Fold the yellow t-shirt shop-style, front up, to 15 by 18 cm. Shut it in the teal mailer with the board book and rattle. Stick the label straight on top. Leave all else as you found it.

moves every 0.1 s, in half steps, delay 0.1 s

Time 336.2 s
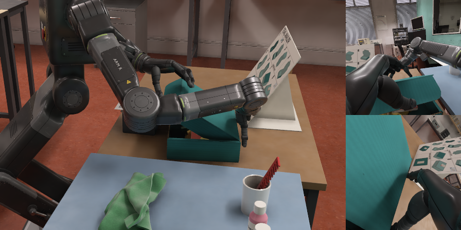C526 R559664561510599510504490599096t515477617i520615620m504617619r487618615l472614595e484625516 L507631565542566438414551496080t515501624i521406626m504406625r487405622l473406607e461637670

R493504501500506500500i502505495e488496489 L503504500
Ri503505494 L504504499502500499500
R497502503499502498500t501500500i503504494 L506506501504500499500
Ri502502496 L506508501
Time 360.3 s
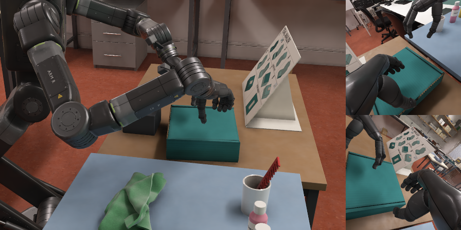C526 R531635535508596526557474578051t515514624i521580625m504580626r488580622l473582609e446625491 L510642572490592461407505537079t515500625i521406626m504406626r487405622l473406607e468607676

R497498503
R496498501
hold
R497496503
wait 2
R500498503
R502498506 L501498507 B499499499
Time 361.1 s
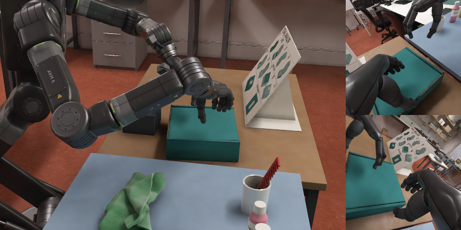C526 R531635535508596526557474578051t515514624i521580625m504580626r488580622l473582609e446625491 L510642572490592461407505537079t515500625i521406626m504406626r487405622l473406607e468607676

R506498511 L504498512 B497499497
R511496517500498500500 L510496515500498500500 B495498495
R515496522 L512496518500496500500 B493497493
R521496526500496500500 L516496526 B492496492
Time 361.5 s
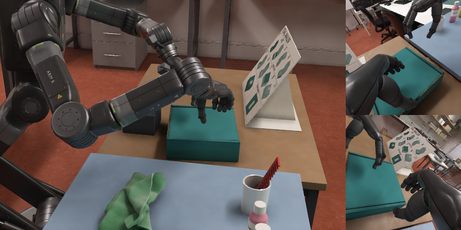C526 R531635536508596526557474578051t515514624i521580625m504580626r488580622l473582609e446625491 L510642572489592461407505537079t515500625i521406626m504406626r487405622l473406607e467607676

R525496531500496500500 L518498529499496498500 B491496491
R529496536500496500500 L524498532499496498500 B489496490
R531498539500496500500 L526498536500494500500 B488495488
R534496542499494498500 L527496540500494500500 B487495487
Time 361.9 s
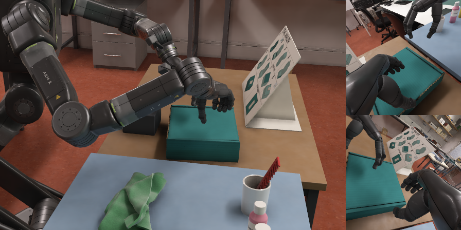C526 R531635536507596526557475578051t515514624i521580625m504580626r488580622l473582609e446625492 L510642573490591461407505537079t515500625i521406626m504406626r487405622l473406607e464607675

R536496545499494498500 L530498540500494500500 B486494486
R538498547500494500500 L531498542500494500500 B485494486
R540498550502494499500 L531498545500494500500 B485494485
R542496549500494497500 L532496546500494500500 B485494485
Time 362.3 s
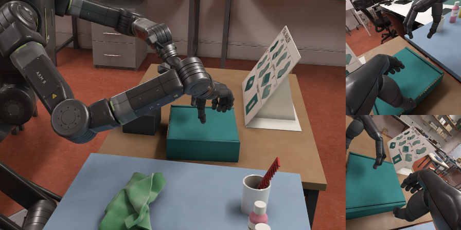C526 R530635535507596526557475578051t515514624i521580625m504580626r488580622l473582609e445624494 L510642572490591461407505536079t515500625i521406626m504406626r487405622l473406607e461606673

R539496548499496498500 L531496545500494500500e498488522 B486494486
R540496547500496500500 L532498543500494500500 B486494486
R540498547500494500500 L531498542502494499500 B486494486
R535496544499494498500 L530498540499494498500 B486494486
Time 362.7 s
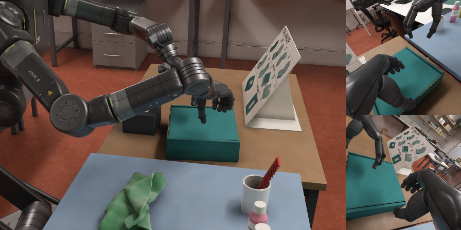C526 R531635535507596526557474578051t515514624i521580625m504580626r488580622l473582609e444621496 L510642572489592461407505537079t515500625i521406626m504406626r487405622l473406607e457604672

R533496541499496498500 L527496537499494498500 B487494487
R530496537500496497500 L524498537 B488495488
R529496536502496499500 L522496531500496500500 B489496490
R525498531500496500500 L521498529500496500500 B491496491
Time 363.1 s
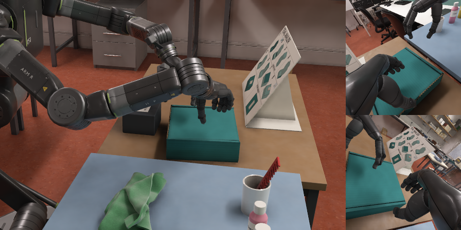C526 R530635535508596526557474578051t515514624i521580625m504580626r488580622l473582609e442618499 L510642572490592461407505537079t515500625i521406626m504406626r487405622l473406607e454604670

R519496526 L516498523500496500500 B493497493
R515498519 L511498517 B494498494
R511498514499498498500 L508498514 B496498496
R504496512 B498499498
